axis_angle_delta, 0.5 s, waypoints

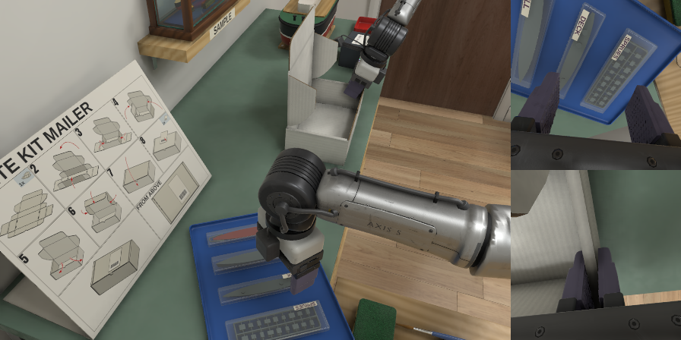R 506 86 858, 33 9 -94, 26 -96 0, 9. L 339 708 910, 1 -3 -100, -91 41 -2, 70. Base. Camera 158 1059 1451, 42 -62 -66, -82 -57 0

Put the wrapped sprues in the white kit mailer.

right position: 0.0 0.0 0.0; rotation: -0.99 0.05 0.10 0.1; gripper: 0.7
left position: -1.5 5.3 -3.4; rotation: 0.10 0.01 -0.99 16.9
